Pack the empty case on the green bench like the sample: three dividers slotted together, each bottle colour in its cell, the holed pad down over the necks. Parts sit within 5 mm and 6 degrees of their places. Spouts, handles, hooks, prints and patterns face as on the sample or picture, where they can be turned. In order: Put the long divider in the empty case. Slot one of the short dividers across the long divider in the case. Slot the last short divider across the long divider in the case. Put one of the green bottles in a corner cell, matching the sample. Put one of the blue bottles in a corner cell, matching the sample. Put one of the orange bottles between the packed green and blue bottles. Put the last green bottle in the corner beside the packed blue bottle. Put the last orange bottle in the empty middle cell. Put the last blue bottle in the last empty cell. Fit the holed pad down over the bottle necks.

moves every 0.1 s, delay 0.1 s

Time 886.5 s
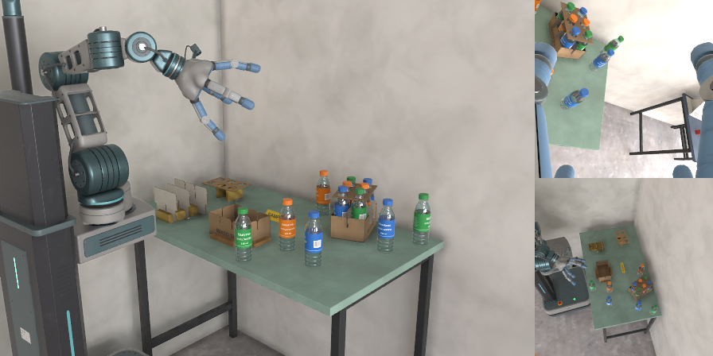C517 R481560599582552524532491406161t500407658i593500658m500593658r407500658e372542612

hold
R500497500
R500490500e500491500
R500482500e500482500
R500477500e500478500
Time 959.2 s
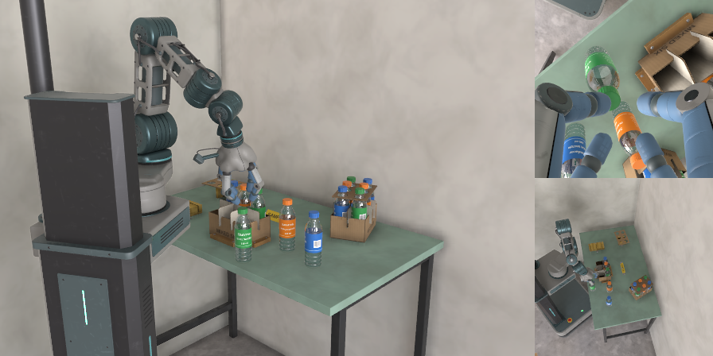C517 R483629622513595527557471577042t500470657i531500657m500531658r469500657e427523636

hold
R500500500
hold
R500501500
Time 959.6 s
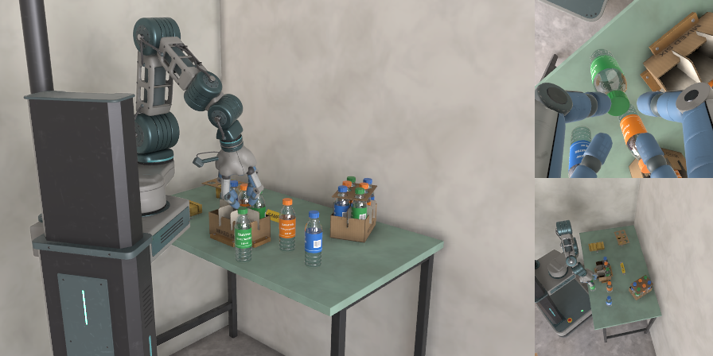C517 R482630622514596526558471576042t500470657i531500657m500531658r469500657e428523636

R500509500500499500500
R499517500500498500500
R499520499499498499500
R499518499499498499500
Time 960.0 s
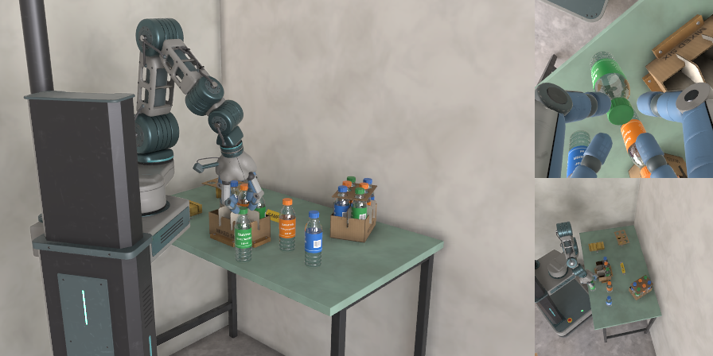C517 R482636621514596526556471578042t500470657i531500657m500531658r469500657e431524633

R499511500
hold
hold
hold
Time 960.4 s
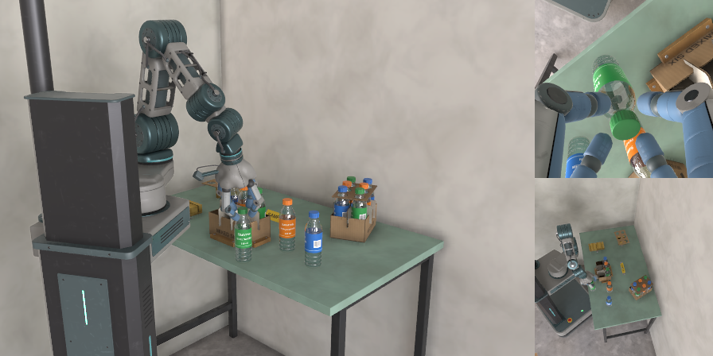C517 R482638621514596526555471578042t500470657i531500657m500531658r469500657e432524631

Rt500505500i496500500m500494500r505500500
hold
Rt500505500i496500500m500494500
Rt500505500i496500500m500494499r505500500
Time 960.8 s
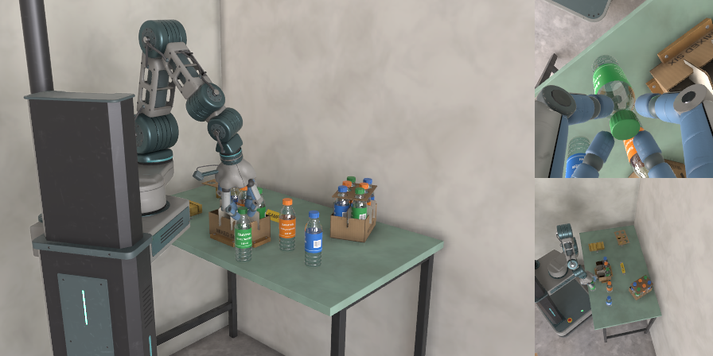C517 R482638621514596526555471578032t500474657i527500657m500526658r474500657e432524632

Rt500505500i496500500m500494499r505500500
Rt500505500i496500500m500494500r505500500
Rt500499500i496500500m500500499r505500500
Ri496500500m500500499r501500500
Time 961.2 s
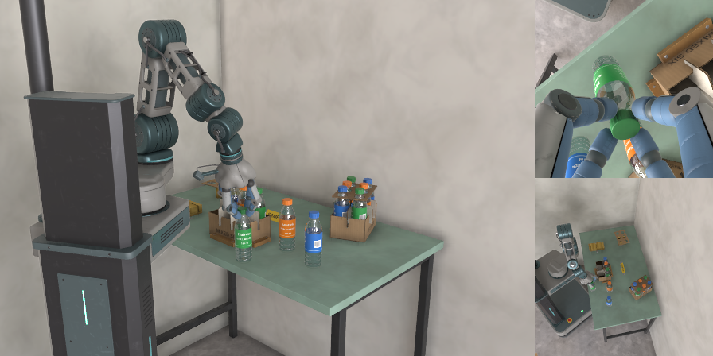C517 R482638621514596526555471578029t500476658i523500658m500524658r478500658e432524632

Rt500499499i498500500
Rt500507497i493500497m500489496r508500496
Rt500513495i486500493m500481492r517500492
Rt500514495i483500491m500479491r519500491
Rt500510496i486500493m500484493r515500493
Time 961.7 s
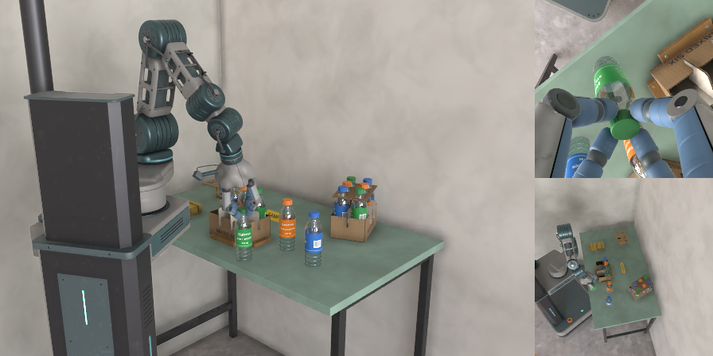C517 R482638621514596526555471578024t500479657i521500657m500522657r479500657e432524632

Rm500484493
hold
hold
R500489500
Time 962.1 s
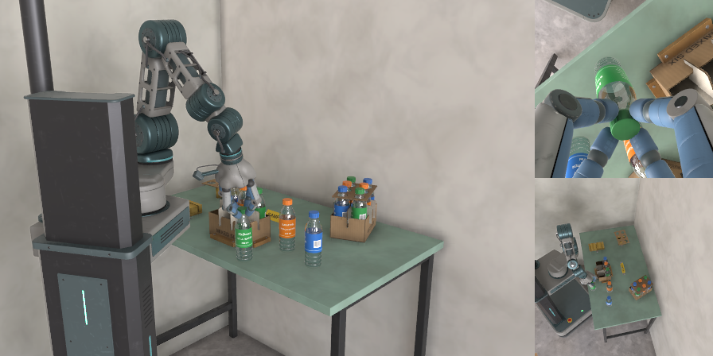C517 R482638621514596526555471578024t500479657i521500657m500522657r480500657e432524632

R500475501
R500460505500501500500t500511495i485500492m500481491r517500491
R501450510500502500500t500510495i486500493m500482492r516500492
R503448521500504501500t500512495i484500492m500480491r518500491
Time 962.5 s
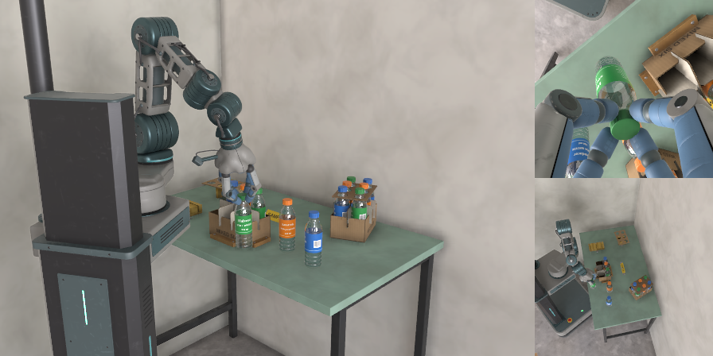C517 R482623624514596525557471577024t500479657i521500657m500522657r480500657e423522640

R503451532500507502500t500513494i482500491m500478489r520500490
R500459543500512502500t500514493i481500490m500477488r521500489
R494468549500517502500
R485478552500523502500
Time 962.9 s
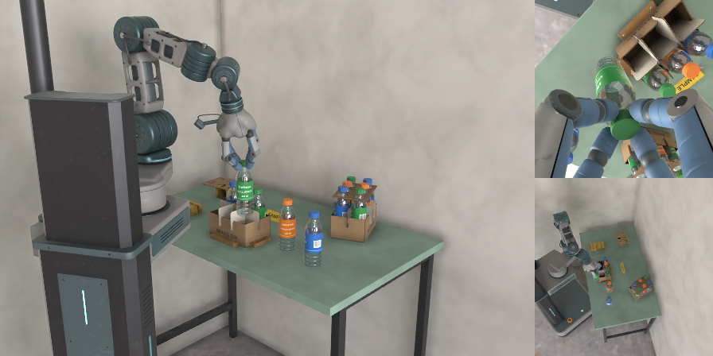C517 R482605640516597521570474567023t500479657i521500657m500521658r480500657e408523648

R477486551499528501500
R472493548499531501500
R469497544500532500500
R471500540500530499500
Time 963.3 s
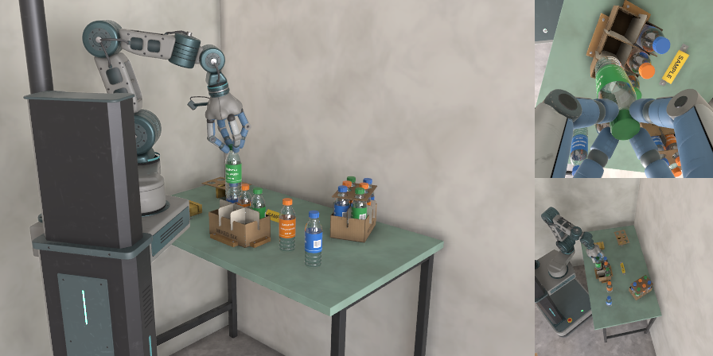C517 R471602661521597511592476530023t500479657i521500657m500521657r480500657e388525639

R473502536500527498500
R481506526500519498500
R490510514501511499500
R496507506501505500500
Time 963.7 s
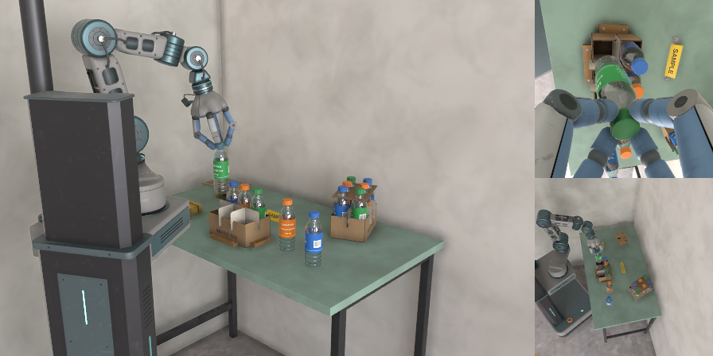C517 R463604672526597504597474502023t500479657i521500657m500521658r480500657e388523631

hold
hold
hold
hold
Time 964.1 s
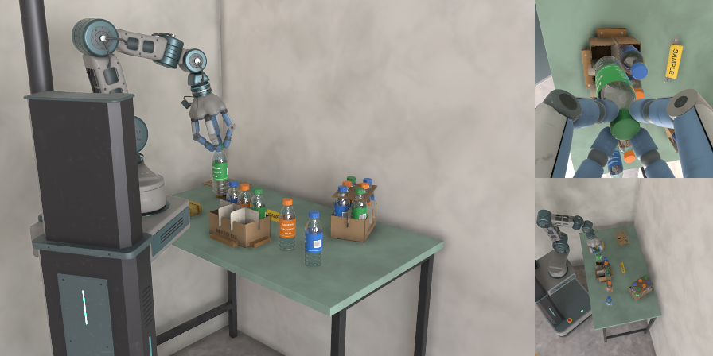C517 R463605673526597504597474501023t500479657i521500657m500521657r480500657e388523631

hold
R500510499499500501500
R501520499
R501522500
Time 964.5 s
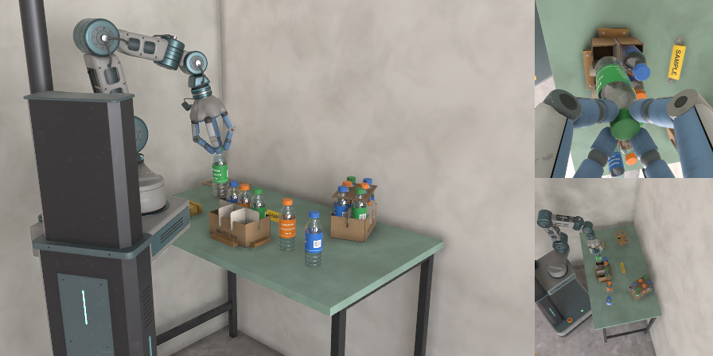C517 R463609673525597503597475501023t500479657i521500657m500521657r480500657e390523633

R500519500
R500521500500501500500
R500526500500502500500
R500533500500502500500
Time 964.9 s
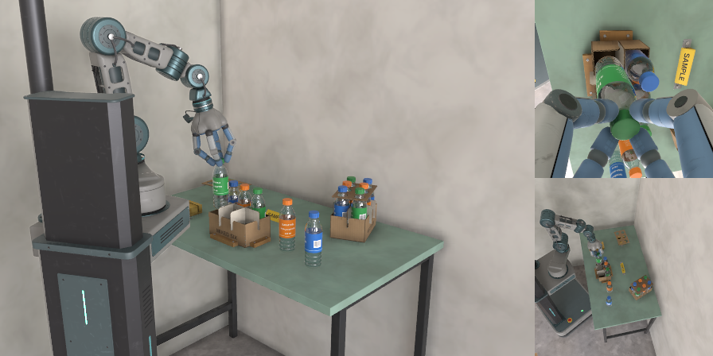C517 R463620673525597502597475500023t500479657i521500657m500521657r480500657e394522636

R500536500501502500500m501477487r520500489e517499517
R500533500501502500500e516502517
R498527499e514504512
R500519500e510504508
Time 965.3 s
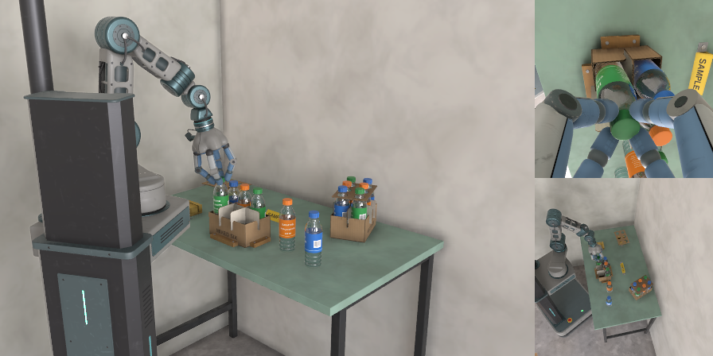C517 R463634673524597502597476497023t500479657i521500657m500521657r480500657e402523642

R501514500
R499507500
hold
hold
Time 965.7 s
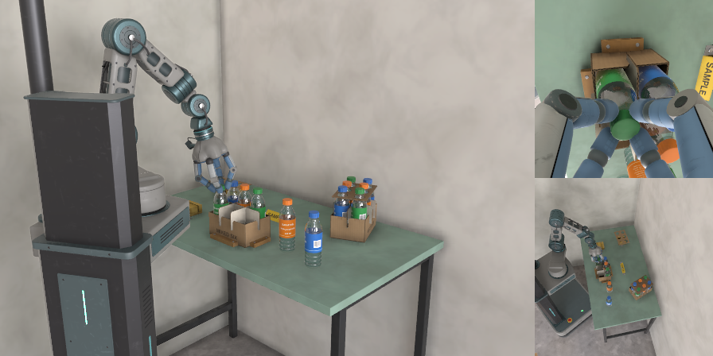C517 R463638673525597502597475497023t500479657i521500657m500521657r480500657e404523644

hold
Rt500507497i491500496m501488495r510500496
Rt500500499i499500500m500501500r499500500
R500499500t500498500i502500500m500502500r498500500
R500497500t500496500i504500500m500504500r496500500
R500487500
R502477498500499500500t500500499i500500499m500500499r500500499
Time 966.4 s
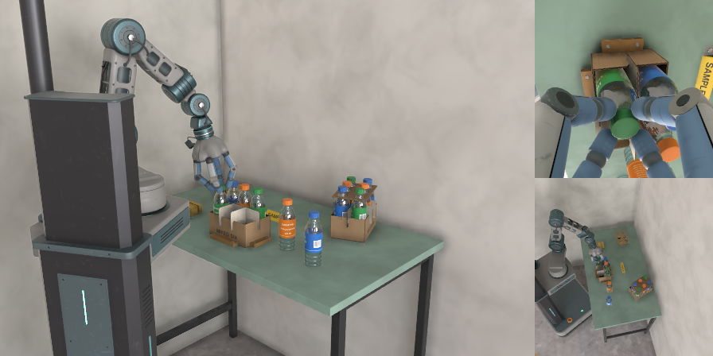C517 R463635673525597502597475497031t500475657i525500657m500525658r476500657e402523643

R513474491501494501500t500495500i505500500m500505500r494500500
R526477483502488501500t500494501i505500500r494500500
R539486475503482501500i505500501m500505500r494500500
R547495470504477501500r497500500e531503502
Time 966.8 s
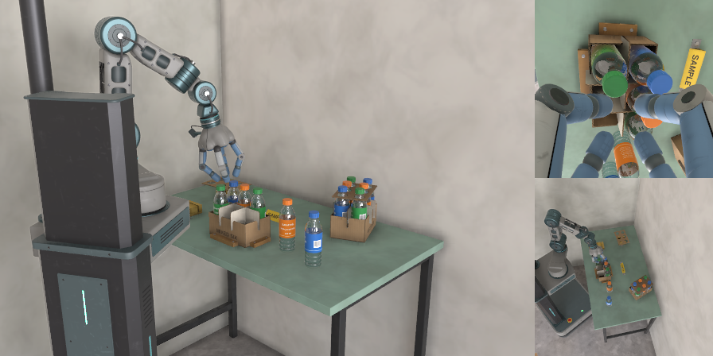C517 R472626666523597509596476513041t500470657i529500657m500530658r471500657e402522640

R552500467504475500500i502500500
R551501465503475498500
R552500466502476496500i501500500
R551501467500476495500
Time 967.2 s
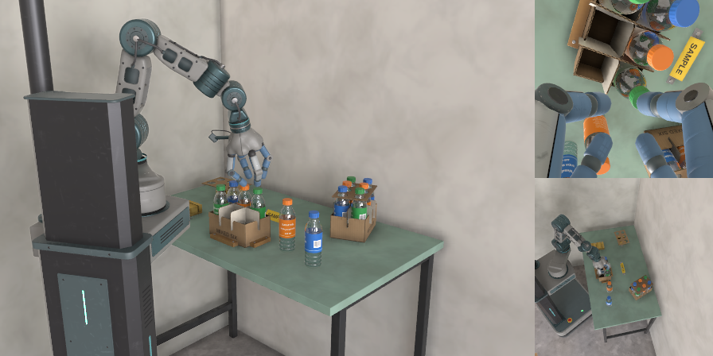C517 R494626652519596521585473545042t500470658i531500657m500531657r470500657e422525639

R548501468498477495500
R543503472497480495500
R530507481497486496500
R516511490498492497500
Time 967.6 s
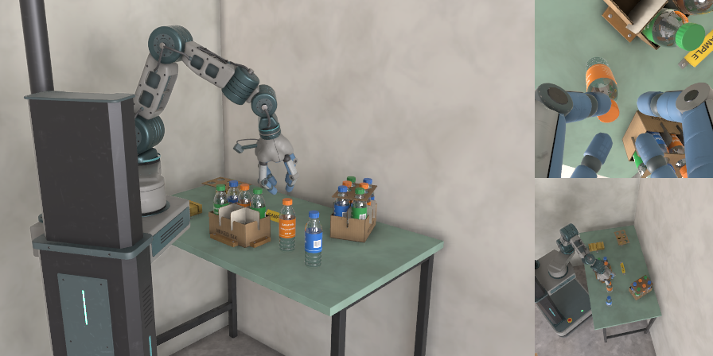C517 R513628640518596523565471570042t500470658i531500657m500531657r470500657e440529635

R506508496
hold
R500500500500500500500
hold
hold
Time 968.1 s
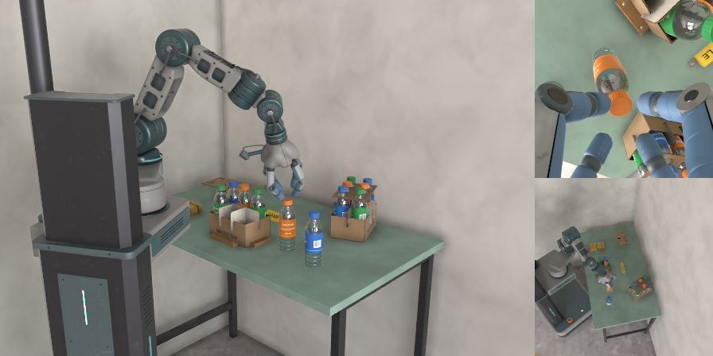C517 R514630639518596523564470571042t500470658i531500657m500531657r470500657e442530634

R500509501
R500518501
R500521501
R499518501
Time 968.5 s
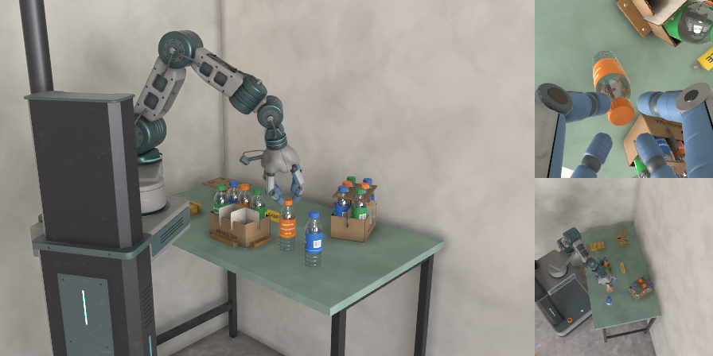C517 R514636639518596523564471571042t500470658i531500657m500531657r470500657e445532634

R499510500
hold
R500500500
R500500500
Rt500505500i495500500m500495500r504500500
hold
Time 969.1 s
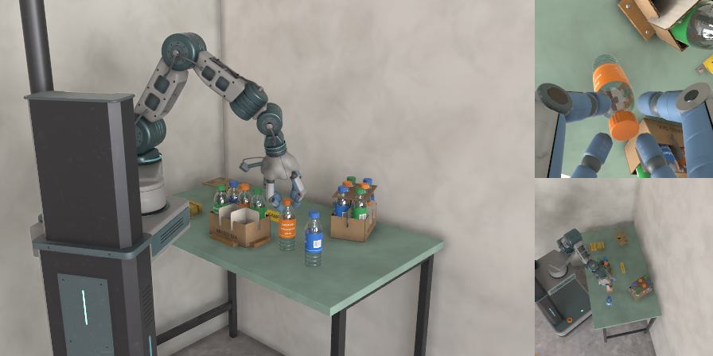C517 R513638640518596523564470571042t500470658i531500657m500531657r470500657e446532633

Rt500505500i495500500r504500500
Rt500505500i495500500m500495500r505500500
Rt500505500i495500500m500495500
Rt500505500i495500500m500495500r505500500
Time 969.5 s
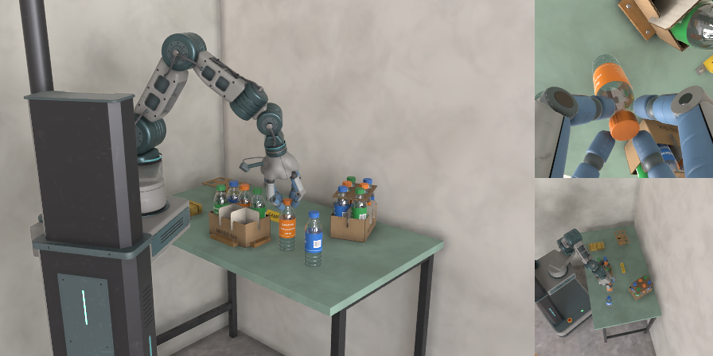C517 R513638639518596523564470571029t500477658i525500657m500525657r475500657e446532633

Rt500501500i495500500m500501500r505500500
Ri495500500m500500499r505500500
Rt500505498i496500498m500493497r504500498
Rt500510496i488500494m500484494r511500494
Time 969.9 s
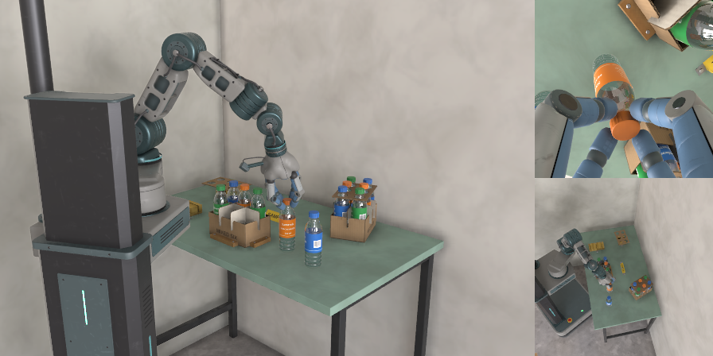C517 R513638639518596523564470571025t500479658i521500658m500524657r478500657e446532633

Rt500515493i480500489m500477489r519500489
Rt500515493i479500489m500477489r521500489
Ri480500489
Rr520500490
hold
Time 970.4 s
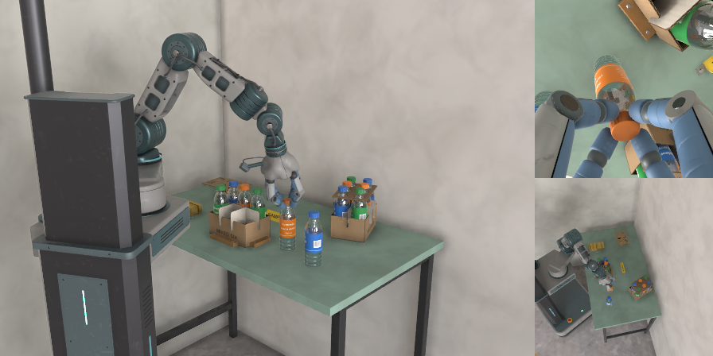C517 R513638639518596523564470571024t500480657i520500657m500523657r479500657e446532633

hold
R498488500
R495475500500501500500
R486461500500503500500
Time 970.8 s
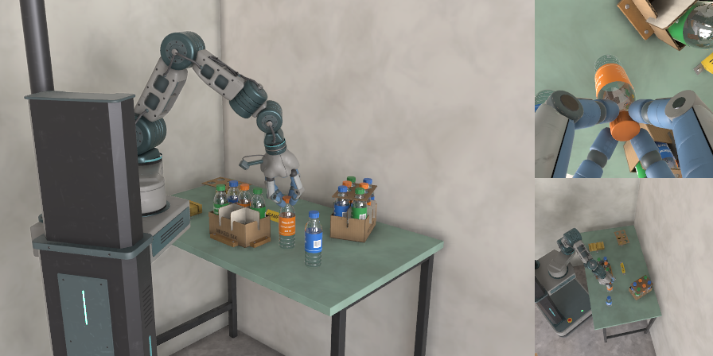C517 R513633639519596523565470570024t500480657i520500657m500523657r479500657e442531634

R476452500500505501500
R469448501500507501500
R465449504500510502500
R460455512500516502500
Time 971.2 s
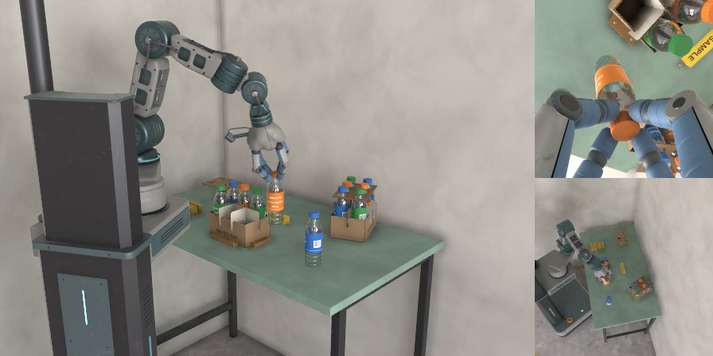C517 R500613640520596521572471563024t500480657i520500657m500523657r479500657e423523639

R457463521499522503500e439494507
R456476531499527503500
R459488537499531502500
R464497538499531501500
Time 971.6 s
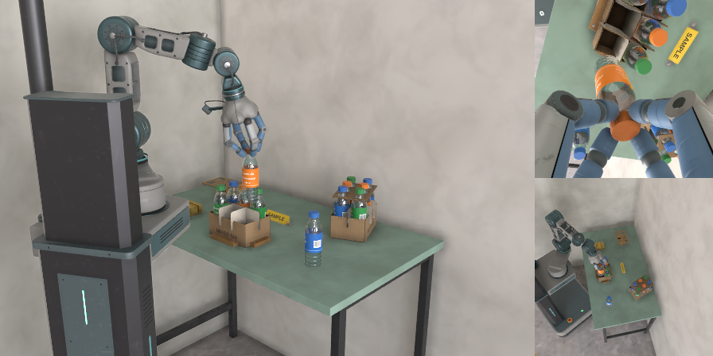C517 R483602652524597511591474531024t500480657i520500657m500523657r479500657e398522640

R468501535499528500500
R477506525499520499500
R487510515499511500500
R495507506500505500500
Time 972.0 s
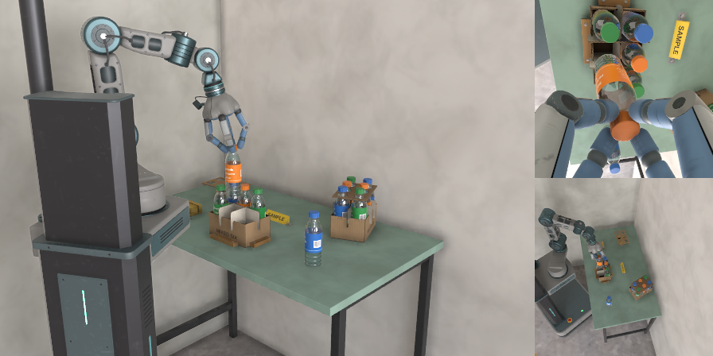C517 R473605663526597501596474502024t500480657i520500657m500523657r479500657e392522636

hold
hold
hold
R501510501
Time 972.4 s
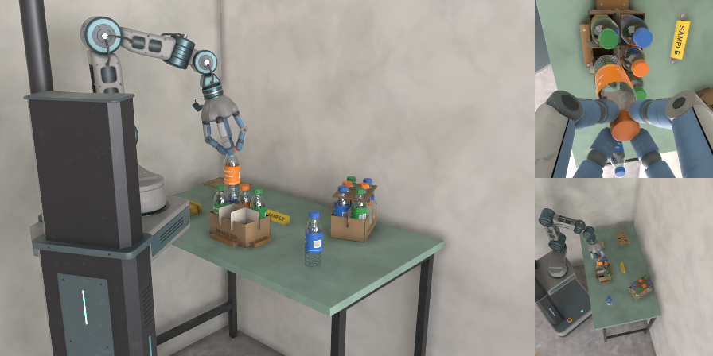C517 R472605663526596501596474501024t500480657i520500657m500523657r479500657e391522636

R500520501
R500522500
R500519500
R500521500
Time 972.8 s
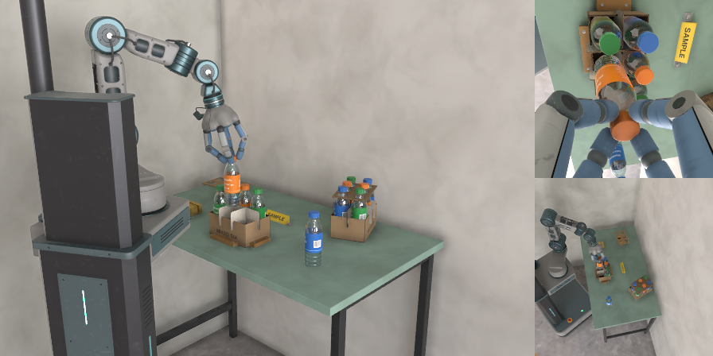C517 R472614664526596501596474501024t500480657i520500657m500523657r479500657e395522637

R499526500500501500500
R500532500
R500536500500502500500
R500533500t500513493i480501489r520501489
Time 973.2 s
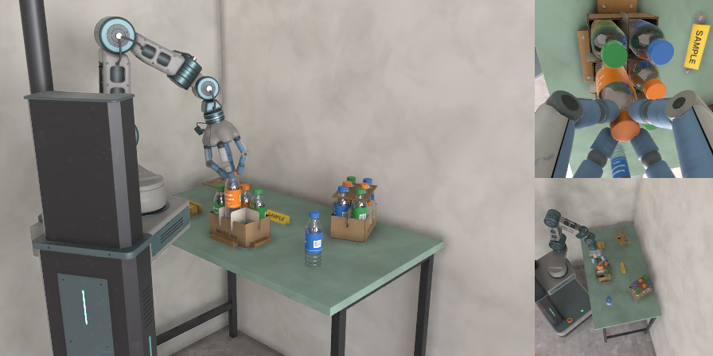C517 R472628664526597501597474499024t500480657i520500657m500523657r479500657e402522641

R499527500
R499520500
R500514500
hold
